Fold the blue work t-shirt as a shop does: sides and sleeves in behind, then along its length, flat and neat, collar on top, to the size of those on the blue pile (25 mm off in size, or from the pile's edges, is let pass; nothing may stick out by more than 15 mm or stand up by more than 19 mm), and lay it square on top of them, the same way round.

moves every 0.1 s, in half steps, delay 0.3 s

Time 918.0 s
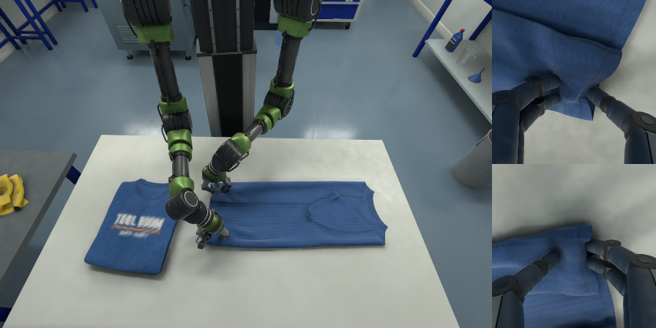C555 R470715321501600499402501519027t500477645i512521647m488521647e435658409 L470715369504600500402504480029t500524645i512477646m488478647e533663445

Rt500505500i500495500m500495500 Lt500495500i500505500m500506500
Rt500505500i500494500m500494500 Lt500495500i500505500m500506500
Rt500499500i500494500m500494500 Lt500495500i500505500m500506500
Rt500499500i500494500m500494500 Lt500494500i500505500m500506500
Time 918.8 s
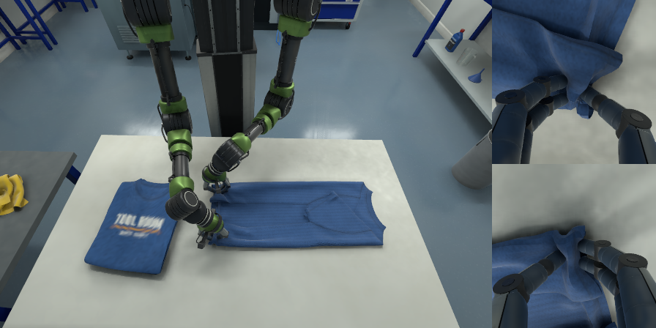C555 R470715321500600499402501519013t500482645i512512647m488512647e435658409 L470715369504600500402504480011t500515646i512485647m488488647e533663445

Ri500493499m500493499 Li500506500m500502499
Ri500493499m500493499 Li500506500
Rt500503499i500496498m500496498 Lt500496499i500503499m500504499
R501506503t500508498i500494497m500494497 Lt500493497i500505497m500507497
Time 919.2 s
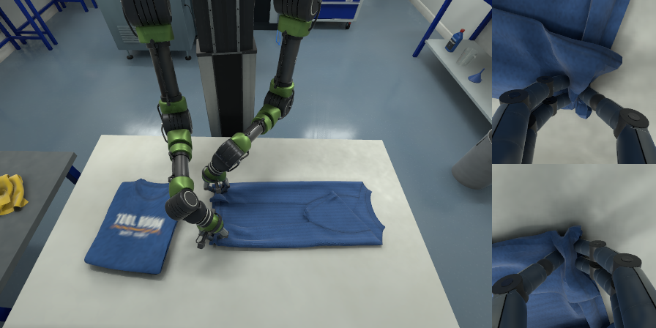C555 R470715321500600499402500519009t500481646i512508648m488507648e435658409 L471715369504600500402504480007t500514646i512488647m488491648e533663444

Rt500510497i500493496m500492496 Lt500490497i500506497m500509497
Lt500491497
hold
hold
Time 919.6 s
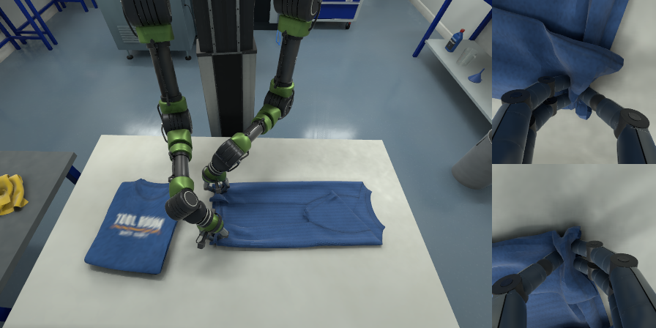C555 R470715321500600499402500519006t500481645i512504647m488505647e435658409 L471715369504600500402504480005t500512645i512489647m488492647e533663444

R501502503t500510497i500492497m500491496 L503502503t500492496i500507497m500509496
R501498503t500516494i500488494m500486493 L503498503499500502500t500486493i500512495m500513494
R503490503t500519492i500485493m500484492 L507490503500500504500t500483491i500514494m500516493
R507480503 L509480504499500506500
R512466503i500485492m500484492 L512466503501500509500
R516456503 L516456503500500511500m500515493
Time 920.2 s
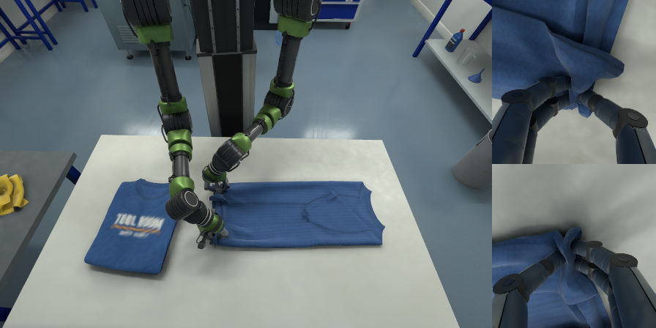C555 R470715321500600500402500519004t500484645i512504647m488505647e435658409 L471715369504600500402503480001t500510644i512491646m488493647e533663445

R519448502 L521450502502500512500
R522446501 L523448501501500513500
R523446501 L525448502501500513500
R525446502 L526448500501500513500
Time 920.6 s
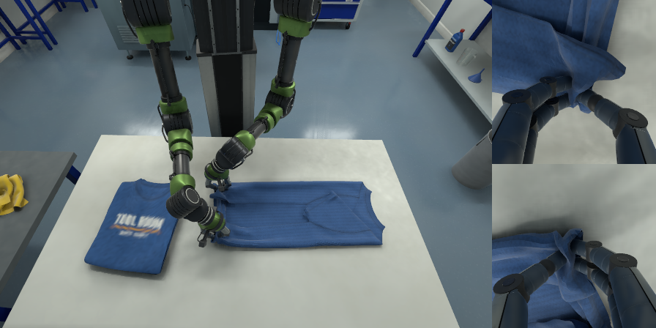C555 R472710321500600500402500519003t500484644i512504647m488504647e435658409 L472710369499600500402499480000t500510644i512491646m488494647e534663446

R527446503 L528448501501500513500
R527446503 L530448502501500513500
R530448502 L532448503501500513500
R532448503 L532448503501500513500
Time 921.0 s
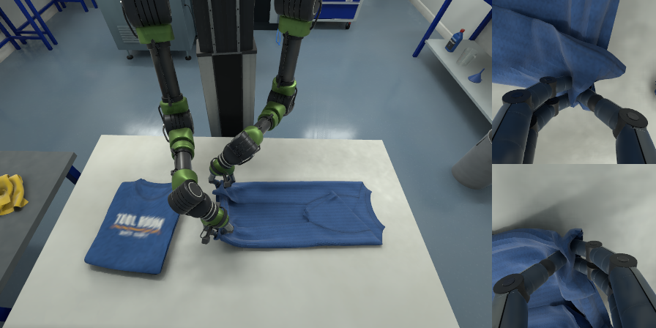C555 R476702321500600499402500519003t500484644i512504647m488504647e437658408 L476702369492600500402492480000t500510644i512491646m488494647e536664448

R532448503 L532450503501500513500
R532448503 L532450501501500513500
R534450502 L534450502499500513500
R534450502 L534450502499500513500
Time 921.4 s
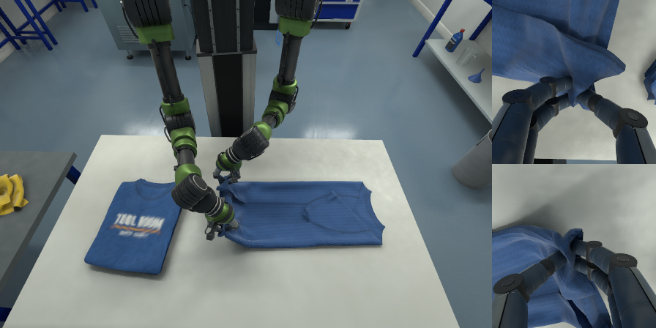C555 R480694321500600499402500520003t500484644i512504647m488504647e438657406 L481694369484599501403485480000t500510644i512491646m488494647e537664450

R536450502 L536452502501500513500
R538450503 L538452503501500513500
R539450501 L539454501501500513500
R540452502 L540454502501500513500
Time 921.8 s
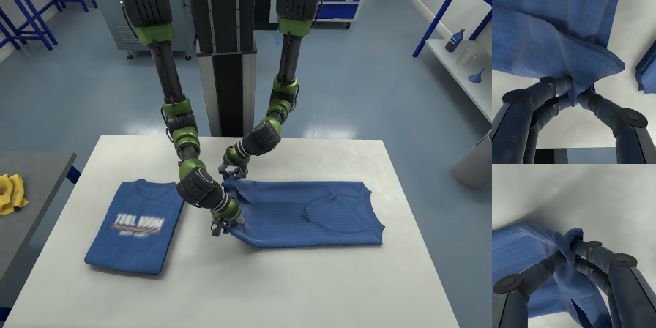C555 R485686321500600499402500519003t500484644i512504647m488504647e441656404 L486686369477597500405477480000t500510644i512491646m488494646e538664451

R540456502 L539456501501500513500
R539458501 L538458503501500513500
R534464502 L534464502500500511500
R530468502 L530470502501500509500
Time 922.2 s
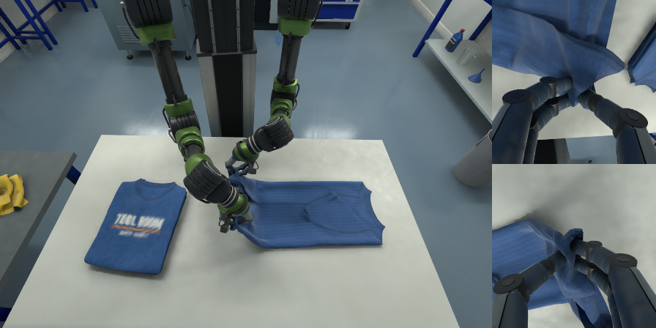C555 R491679322500600500402500520003t500484644i512504647m488504647e444654401 L492679369470595501407470479000t500510644i512491646m488494646e538664452

R521476502 L521480502
R514484502 L514486502500500504500
hold
hold
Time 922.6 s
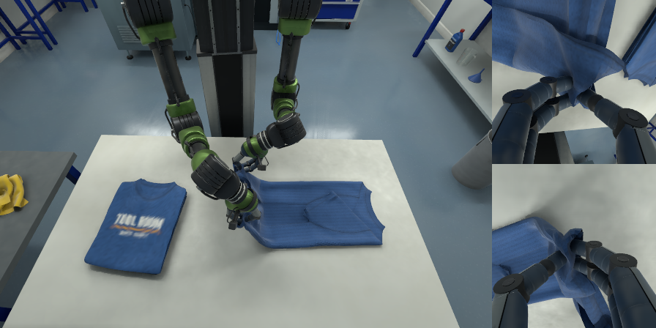C555 R497673321500600499402500520003t500484644i512504647m488504647e447652398 L497673369464593501409465479000t500510644i512491646m488494646e538664451

hold
L499498502
hold
hold
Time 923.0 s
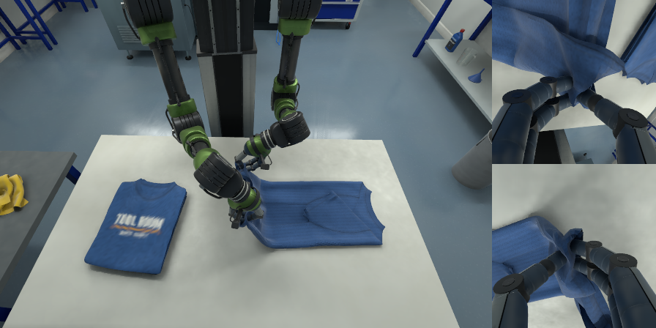C555 R498672321500600500402500520003t500484644i512504647m488504647e448651397 L498672369462593501409463479000t500510644i512492646m488494646e538664451

B500502500
B501510500
B502521500
B503532500
B504542500
B506552499
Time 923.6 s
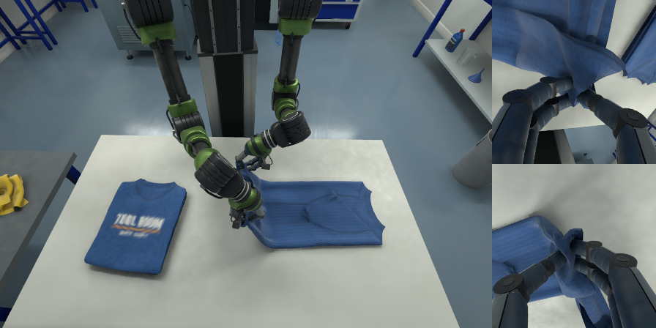C555 R500672321500600500402500520003t500484644i512504647m488504647e449651397 L500672369463593501409464479000t500510644i512492646m488494646e539664451

B506559499
B506564500
B507567500
B507568500
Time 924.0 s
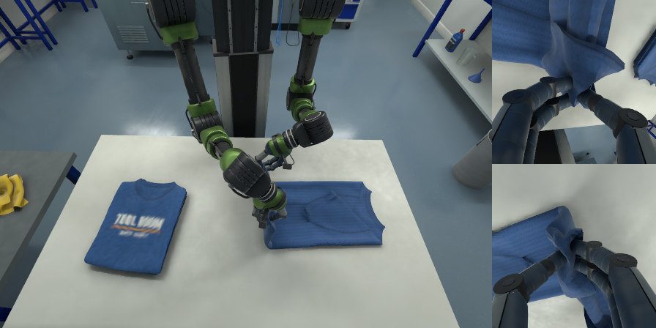C555 R518672322500600500402500520003t500484644i512504647m488504647e466651397 L519672369463593501409464479000t500510644i512492646m488494646e556664451

R501498503 B507567499
B506564500
B506560500
B505553500
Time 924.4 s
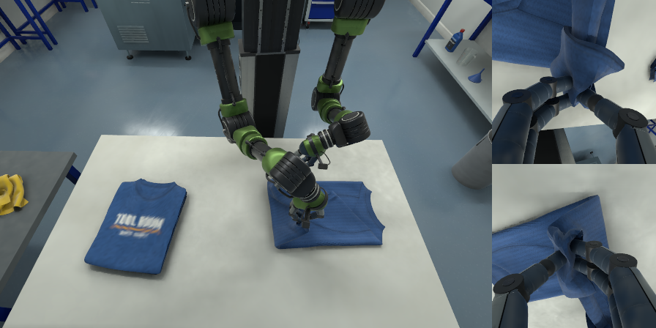C555 R546672322500600500402500520003t500484644i512504647m488504647e492651398 L546672370463593501409463479000t500510644i512492646m488494646e583664451

B505545499
B504535500
B503525500
B501513500
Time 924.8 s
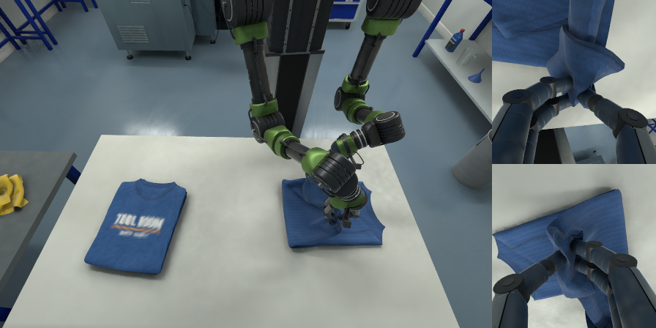C555 R570672322500600500402500520003t500484644i512504647m488504647e517651398 L570672370462593501409463479000t500510644i512492646m488494646e607664451

hold
hold
hold
hold
